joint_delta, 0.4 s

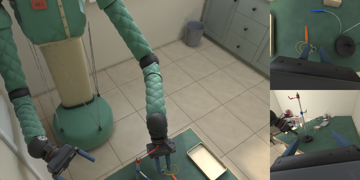R joints 13 7 -12 99 61 -36 125, 859 -54 141, 75 66 -7, 66 -74 13, 110. L joints 29 25 -26 89 -158 70 18, 928 263 41, 58 -6 -81, -10 -99 0, 32. Torso joints 787. Camera 1233 7 950, -63 25 -74, 37 93 0

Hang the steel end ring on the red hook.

L492495499483495479496496
